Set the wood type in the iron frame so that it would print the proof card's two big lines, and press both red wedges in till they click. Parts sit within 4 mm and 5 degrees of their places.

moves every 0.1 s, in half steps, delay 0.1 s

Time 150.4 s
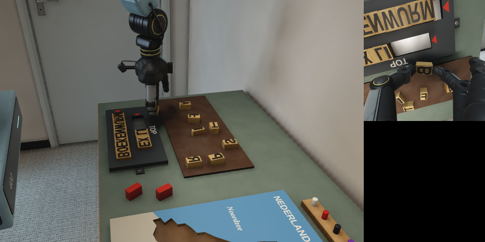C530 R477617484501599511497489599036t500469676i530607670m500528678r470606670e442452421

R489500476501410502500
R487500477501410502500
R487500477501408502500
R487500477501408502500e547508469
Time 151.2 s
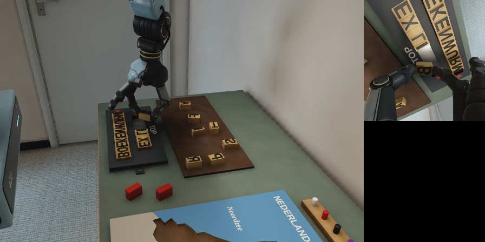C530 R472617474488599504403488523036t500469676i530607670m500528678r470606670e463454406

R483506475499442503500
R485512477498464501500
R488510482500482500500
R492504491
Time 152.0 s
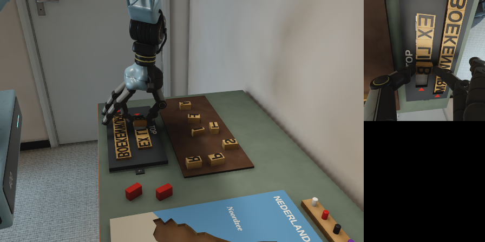C530 R468619468487599498404487477036t500469676i530607670m500528678r470606670e468456403

R499514498
R501518497
R501516497
R502512499502500499500
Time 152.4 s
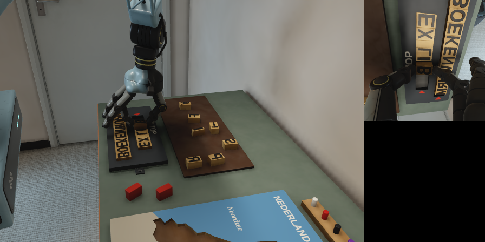C530 R468621467487599498403487477036t500469676i530607670m500528678r470606670e469457404

R503506501
R504502499
R503502498
R501504497501500497500
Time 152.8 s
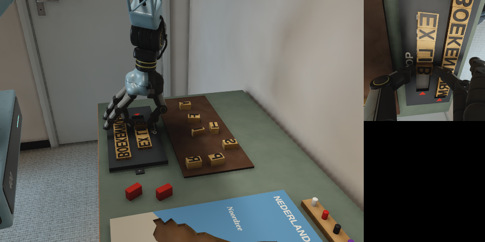C530 R468623467487599498403487477036t500469676i530607670m500529678r470606670e470458405

R499504496501500494500
R497504495502500489500
R496504493503500486500
R497504495503500486500
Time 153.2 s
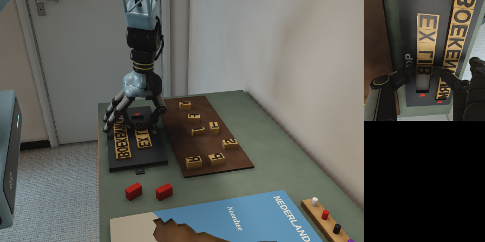C530 R468624467492600500403492477036t500469676i530607670m500529678r470606670e467457406

R496506498501500487500
R496504498501500490500
R499502498501500494500
R501502497
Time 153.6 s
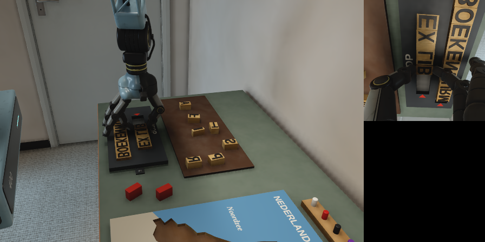C530 R468624466500600501403501477035t500469676i530607670m500528678r470606670e458454411

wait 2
Rt500502500m500497500
Rt500501500m500500501
Rt500499500m500501500
hold
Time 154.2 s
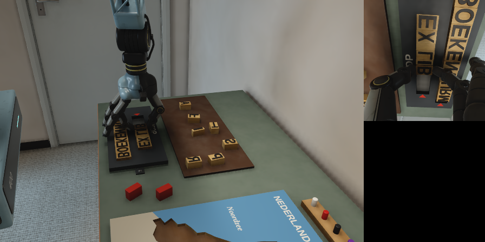C530 R468624466500600501403501477036t500469676i530607670m500529678r470606670e458453411

Rt500499500m500502500
Rt500498500m500502500
R500502500m500503500
Rt500497500
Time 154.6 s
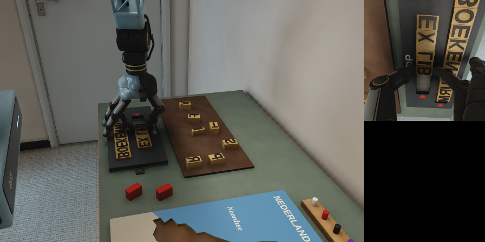C530 R468624466500600501403501477039t500468676i530607670m500530678r470606670e458453411

R500494500
R500482500m500503501
R504470495t500499500i500503498m500501501r500503498
R513464487i500510493r500511493
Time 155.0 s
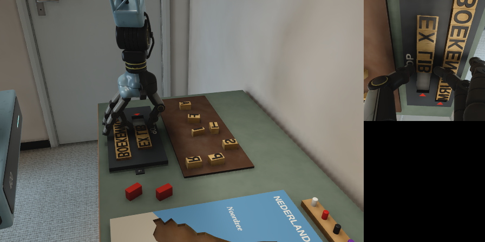C530 R468622466501600501403501477043t500466676i530607670m500533678r470606670e457452410

R528470470i500513490r500512492e502480460
R545480451499502503500i500512491r500511492e517486453
R560490434i500509493r500509493
R570496425499502503500
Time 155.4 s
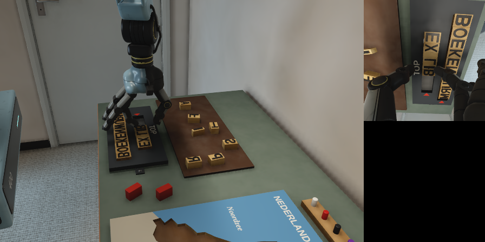C530 R475617459500600501402500478043t500465676i530620660m500532678r470619661e458448402

R574500420499500503500r500504497
R576500419498500504500i500501499
R576500419
R577500420498502501500
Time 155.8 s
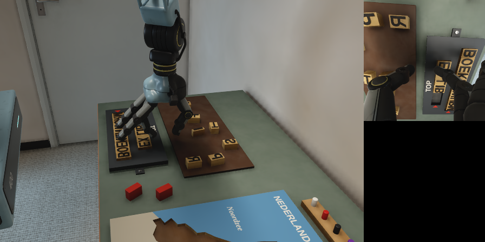C530 R490617443497600501402498478043t500465676i530624658m500532678r470625657e467448389

R572502424498502501500
R565504431498502501500
R552508444
R536514460e518510483
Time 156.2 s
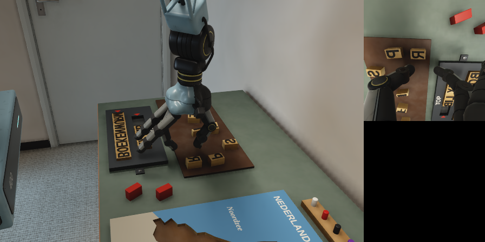C530 R504617428496600500402496479043t500465676i530624657m500532678r470624657e474449377

R521514477e512508497
Re504504502
R503500498
hold
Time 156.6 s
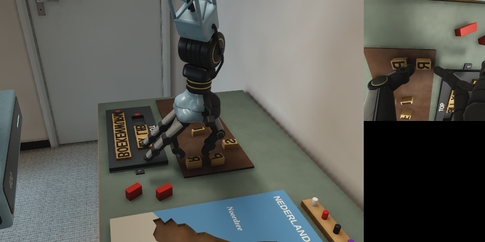C530 R508619423496600500402496479043t500465676i530624657m500532678r470624657e477451374

hold
R498506501500498500500
R498512501501496502500
R500518500
R500520500
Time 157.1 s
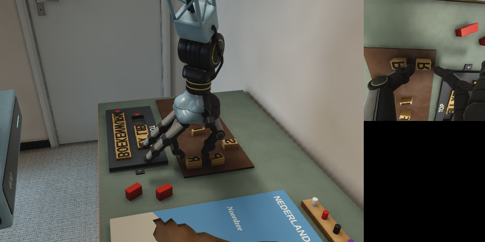C530 R508620424496600500403496478043t500465676i530624657m500532678r470624657e478452374

R497522499
R498518501
R500510500
hold
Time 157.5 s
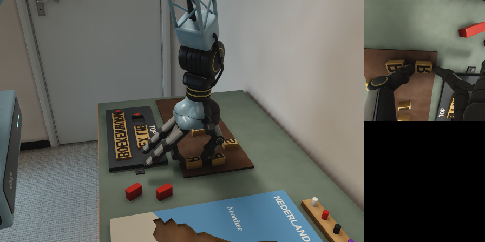C530 R508625424496600500403496477043t500465676i530624657m500532678r470624657e481454376

hold
Rt500501500m500498499
Rt500504500m500495499
Rm500495500
Rt500501500m500499500
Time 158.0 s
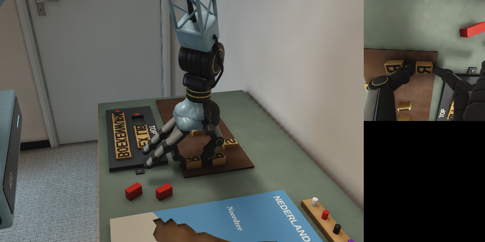C530 R508625424496600500403496477039t500467676i530624657m500530678r470624657e481455376

Rt500503500i500496504m500495499r500497502
Rt500503499i500493506r500494505
R500498500t500504499i500493506m500494498r500493506
R500486500i500493505m500494499r500492506
R500474500i500494505r500492506
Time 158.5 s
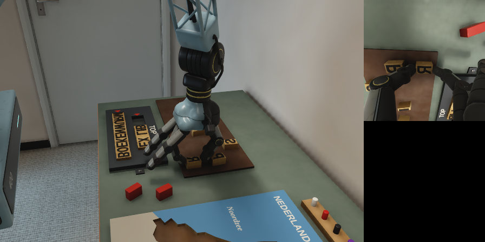C530 R508625424496600500403496477036t500468676i530619662m500528678r470619661e481455376

R496466505i500494504r500493505
R491466511i500495504r500493505
R475474528i500498501
R462482547498500501500i500498501
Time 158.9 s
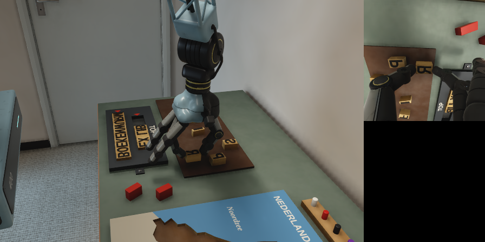C530 R507619425496600500403496478036t500468676i530612668m500528678r470610668e477451374

R446492567498500504500i500502499e479498548
R439498579499500506500e483504554
R435502584499500506500e489508555
R433500583499500506500
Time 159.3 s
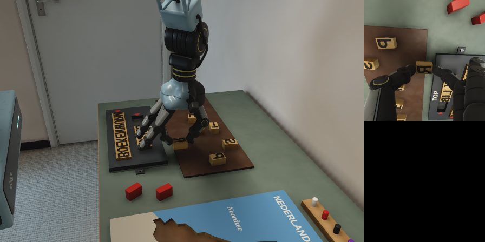C530 R497617437494600499403494478036t500468676i530609669m500528678r470607670e473450382

R433502583499500506500
R433500583501498504500
R434500585501498504500
R433500583499500506500
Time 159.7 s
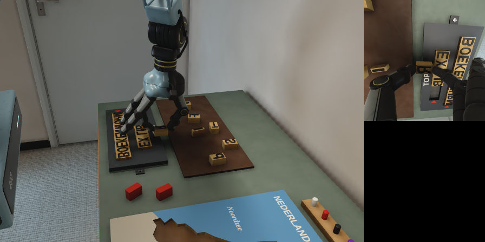C530 R483617454491600498403491478036t500468676i530612668m500528678r470607670e470452393

R438502577499500506500
R446504567501500504500
R460508548
R473512532501500502500
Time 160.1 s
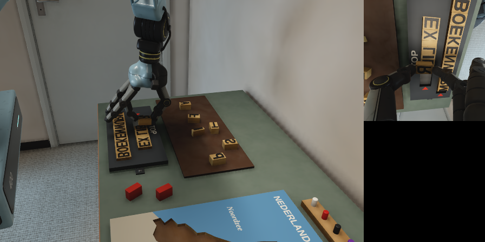C530 R470617470488599497403487477036t500468676i530612668m500528678r470607670e468456403

R488508515
R496504505
hold
hold
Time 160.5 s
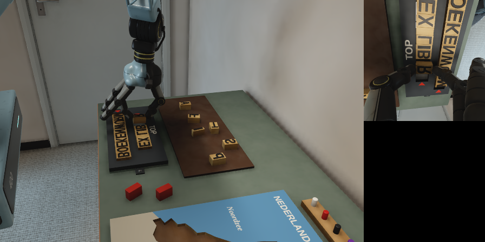C530 R466619474487599497404487477036t500468676i530612668m500528678r470607670e468458407

R500508500
R499516498499500503500
R499518498e504512514
R500514500e499508513
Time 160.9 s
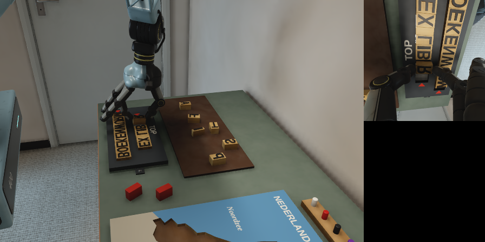C530 R466621474486599497404486477036t500468676i530612668m500528678r470607670e469459408

R501506502e500504507
R504504499e504504502
R506502498e503504501
R502504499499500498500e499502503
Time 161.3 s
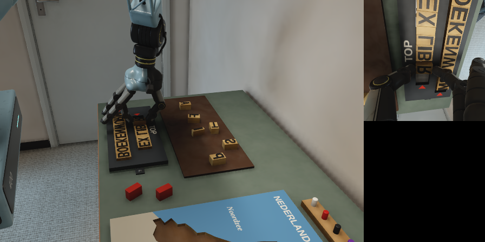C530 R467623474486599497404485477036t500468676i530612668m500528678r470607670e469460409

R498504497501500494500
R497504495501500490500
R496504493503500486500
R497504495503500486500
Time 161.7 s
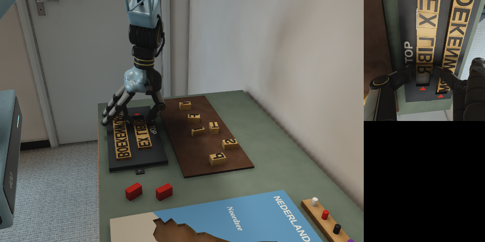C530 R467623473489599497403489478036t500469675i530612668m500528678r470607670e467459410

R497504495503500486500
R496506498501500487500
R496504498502500492500
hold
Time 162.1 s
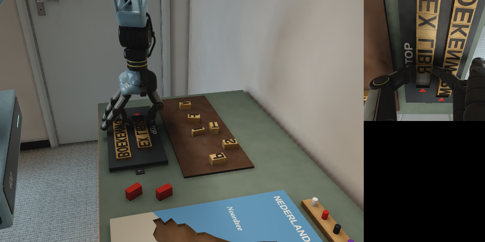C530 R466624473499600500403499477036t500469675i530612668m500528678r470607670e458456414

hold
hold
Rt500502500i500502499m500496499
Rt500501500i500501500m500499500
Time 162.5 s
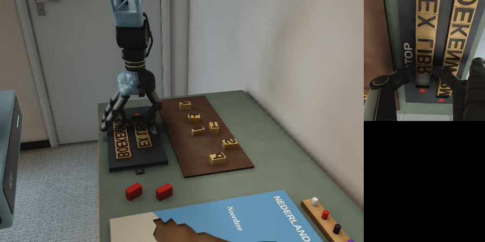C530 R466624473500600500403500477036t500469675i530612668m500528678r470607670e457455415

Rt500499500m500501500
Ri500499501
Rt500499500m500501500
R500502500t500499500m500502500
Rt500498500
Rt500497500m500502500
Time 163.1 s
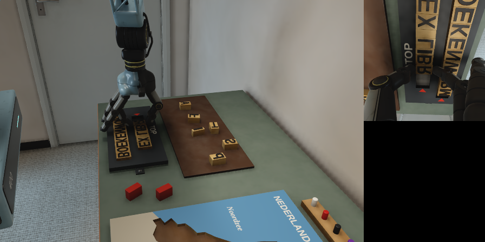C530 R466624473500600500403500477038t500467675i530611668m500529678r470607670e457455415

R500500500m500502500
R500488500m500503500
R502474499
R512464497t500501500i500504497r500505497
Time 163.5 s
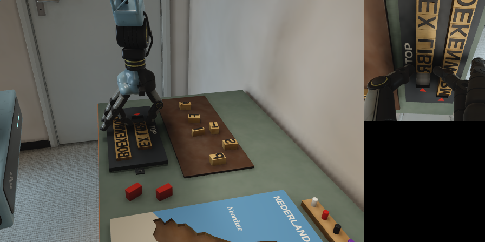C530 R466623473500600500403500477043t500465675i530611668m500532678r470607670e457455414

R529464493500498500500t500501500i500508493r500511492
R554476488499496503500i500509493r500512491
R578488484499492503500i500509493r500510492
R597496479499490503500i500506495r500507494
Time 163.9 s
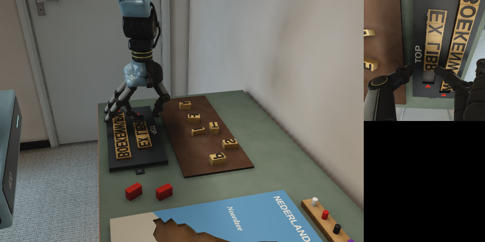C530 R474617471499600500403499475043t500466675i530620661m500533678r470618663e459452408

R605498478499488503500i500503497r500505496
R609498476499488503500
R609500476499488503500i500503497e557526462
R598502478501490502500i500504496e548526468
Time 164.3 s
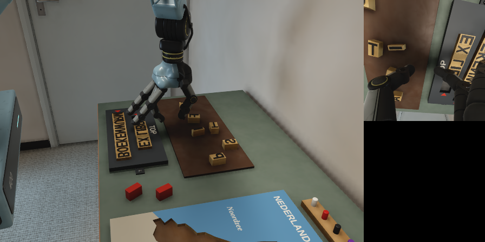C530 R495616467497600499406497467043t500466675i530621660m500533678r470625657e472456400

R586506481501492502500e543526474
R565512486i500505496
R542514491i500503497
R519510497
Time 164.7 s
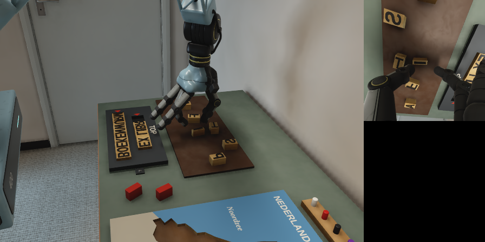C530 R511618463496600499407496462043t500466675i530622659m500533678r470624657e481462394

R506504498
hold
hold
R498506501500498500500
R498514501
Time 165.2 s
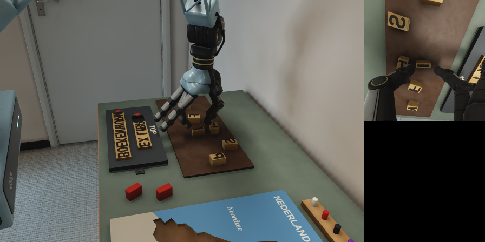C530 R513619463496600499407496463043t500466675i530624657m500533678r470624657e483463394

R498520501
R500520500
R500520500
R502518499
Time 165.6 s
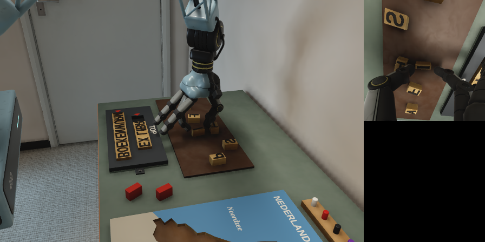C530 R513622463496600499408496462043t500466675i530624657m500533678r470624657e484466395

hold
hold
hold
R500500500
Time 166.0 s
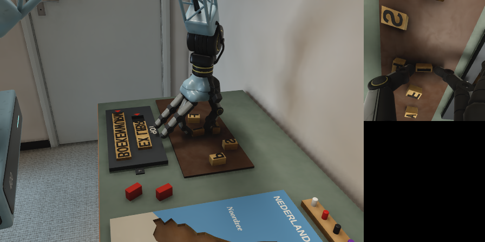C530 R513625463496600499408496462043t500466675i530624657m500533678r470624657e485467396

Rm500499500
Rt500504500m500496500
hold
Rt500501500m500500501
Rt500502500i500498502m500496499r500499501
Rt500503500i500493506m500494499r500495504
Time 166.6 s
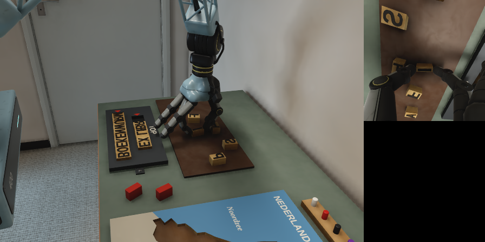C530 R513625463496600499408496462039t500468675i530624657m500531678r470624657e485467396

R500498500i500493506r500493506
R500488500t500504499i500492506m500495499r500493506
R500476500i500492506m500495499r500493506
R496466501i500492506r500496503
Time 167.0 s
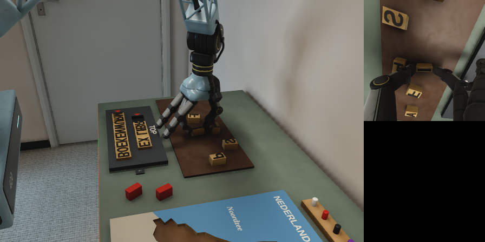C530 R513623463496600499408496462036t500469676i530616664m500529678r470617663e484466396

R488464503t500504499i500492505m500494499
R468472509
R446484516498502501500r500498502
R426494525498506504500i500498501r500497502
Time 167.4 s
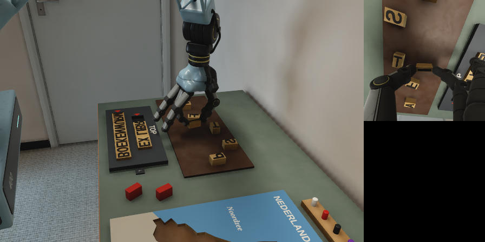C530 R509617464496600499408496462036t500469676i530607670m500529678r470614666e481462394

R414496530499510506500
R406500531497512507500
R404500532497512507500r500498501
R402500533498512508500
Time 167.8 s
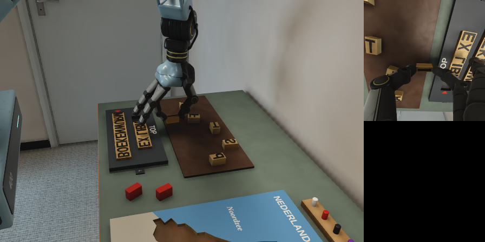C530 R491617470493600498405492469036t500469676i530606670m500529678r470611668e475459400

R406500531498510508500r500498501
R413502529497508507500r500497502
R426504525499506506500e472496530
R446508519e479500523
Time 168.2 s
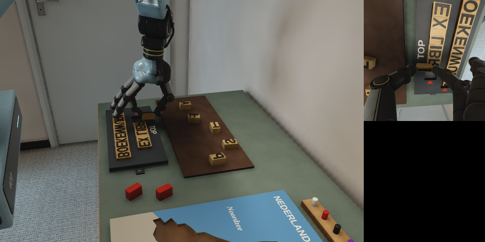C530 R472617476488599497404488476036t500469676i530606671m500529678r470608670e469458406

R464510512501502502500e491504518
R482510505
hold
hold
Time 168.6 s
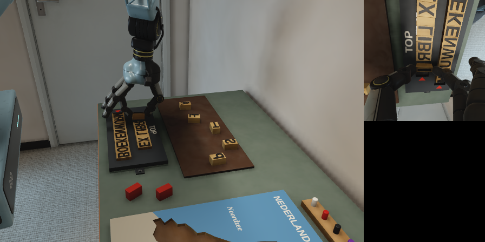C530 R465619479487599498404487477036t500469676i530606671m500529678r470606671e466458410

hold
R501508497503502501500
R499516496
R501518497503502501500
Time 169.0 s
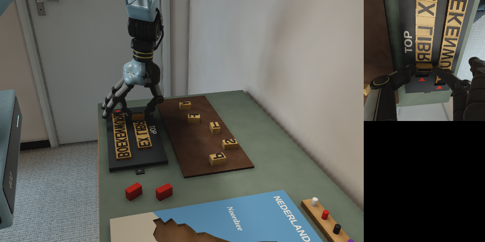C530 R465620478487599499403487478036t500469676i530606671m500529678r470606671e466459410

R500514500
R503508501
R506504501
R506502501
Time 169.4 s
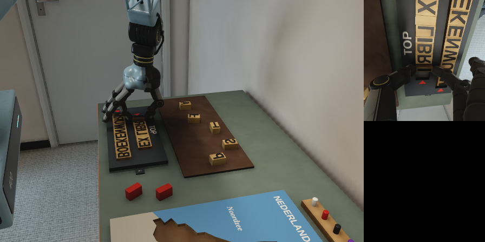C530 R465622478487599500403487478036t500469676i530606671m500529678r470606671e468460411

R502506499499500498500
R499506496501500494500
R497504495503500491500
R496504493502500489500
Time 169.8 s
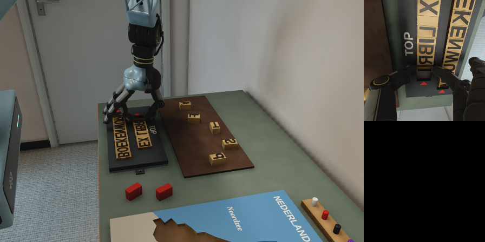C530 R466623478489599500403489478036t500470675i530606671m500529678r470606671e467460412

R496504493501500487500
R495504496503500486500
R495506496502500489500
R498504497502500492500
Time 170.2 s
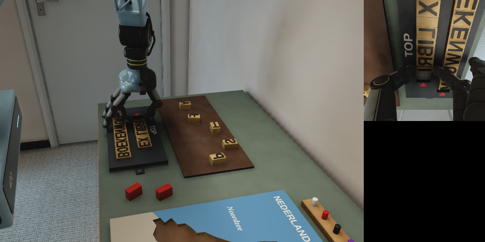C530 R465624477498600502402498478036t500470675i530606671m500529678r470606671e459457415

hold
hold
hold
Rt500502500m500497500
Rt500500499m500499500
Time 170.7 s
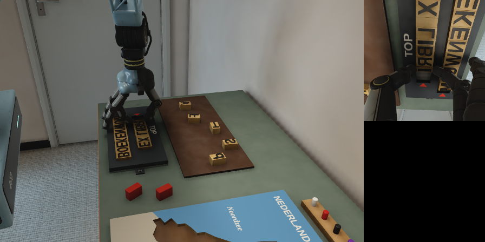C530 R465624477500600503403501478036t500469675i530606671m500529678r470606671e456456417

Rt500499500m500501500
hold
Rt500499500m500502500
Rt500499500
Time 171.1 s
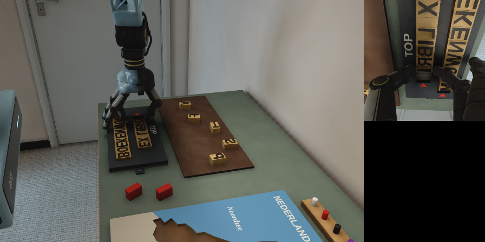C530 R465624477500600503402501478038t500468675i530606671m500529678r470606671e456456417

R499496498t500498500m500503501
R499482498
R505470497t500499500i500501499m500503500r500501499
R514464493i500510494m500501500r500509494
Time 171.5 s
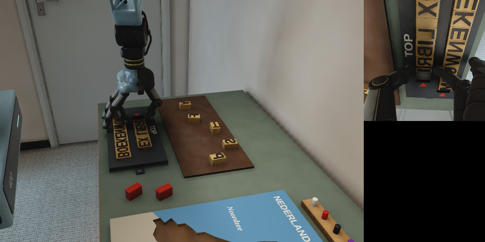C530 R465623477500600503402501478041t500467675i530606671m500532678r470606671e455455416

R535470484498500501500i500513492r500514490
R557480474t500499500i500513491r500513490
R577490464499502503500i500509493r500509493
R589496458i500505495r500506495
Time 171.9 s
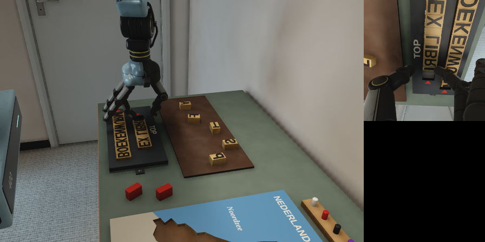C530 R472617474500600502402501478043t500466676i530619662m500533678r470618662e458452409

R596498453499502503500i500505496
R597500455i500505496
R597500455498502501500i500503497r500501499
R597500455498502501500i500502498r500502498e541514464
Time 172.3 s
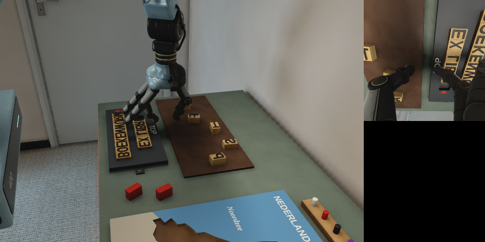C530 R491616465498600502402499479043t500466676i530622659m500533678r470623658e469454399

R596500453498502501500i500501499
R596500453498502501500
R597500455
R597500455498504501500
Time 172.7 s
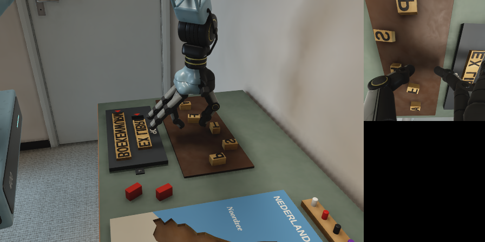C530 R511616456497600501402497480043t500466676i530624657m500533678r470623659e478458391

R591502457
R583502459r500503497
R567508468
R546512479
